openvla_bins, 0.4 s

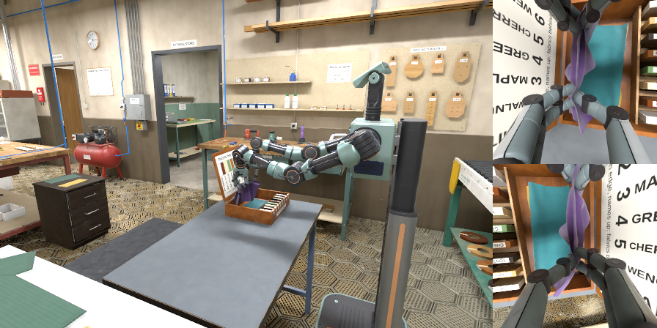R 20 102 1650, -18 97 17, -90 -23 38, 0, tips 0 -4 147, 12 8 148, -12 7 147. L -34 127 1551, -3 78 62, 88 31 -36, 0, tips 0 6 143, 12 -7 145, -12 -6 145. Base. Camera 1458, 0 -97 -24

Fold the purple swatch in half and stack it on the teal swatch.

116 131 135 135 125 141 0 128 128 128 128 128 128 128 128 128 115 131 135 134 124 141 0 128 128 128 128 128 128 128 128 128 128 128 128
